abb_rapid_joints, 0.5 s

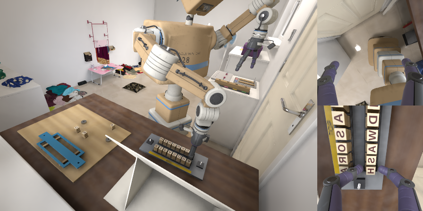R joints 90 21 -113 76 -67 6 27, 438 -226 775, -3 2 -100, -49 87 3, 31, tips 0 -23 146, 0 25 146. L joints 149 27 -112 118 -71 47 -91, 309 202 1089, 0 0 -100, 0 -100 0, 126, tips 0 75 146, 0 -74 147. Torso joints 463. Base. Camera 693 -632 1292, -68 50 -54, 54 84 10
T_ROB_R: MoveAbsJ [90.4,21.1,-112.7,76.3,-67.0,5.9,26.6], vmax, fine, tool0;
T_ROB_R: g_MoveTo 30.6;
T_ROB_R: Set_thumb [0.0,-22.6,145.5];
T_ROB_R: Set_index [0.0,24.5,146.5];
T_ROB_L: MoveAbsJ [148.9,26.6,-112.1,118.1,-70.7,46.7,-90.5], vmax, fine, tool0;
T_ROB_L: g_MoveTo 126.1;
T_ROB_L: Set_thumb [0.0,74.6,146.0];
T_ROB_L: Set_index [0.0,-74.0,146.6];
Set_torso [462.7];
Set_base [0.0,0.0,0.0];

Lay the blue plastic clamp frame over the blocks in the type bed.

T_ROB_R: MoveAbsJ [93.3,22.1,-111.0,79.3,-70.1,6.9,28.2], vmax, fine, tool0;
T_ROB_R: g_MoveTo 38.6;
T_ROB_R: Set_thumb [0.0,-27.7,146.4];
T_ROB_R: Set_index [0.0,27.1,146.4];
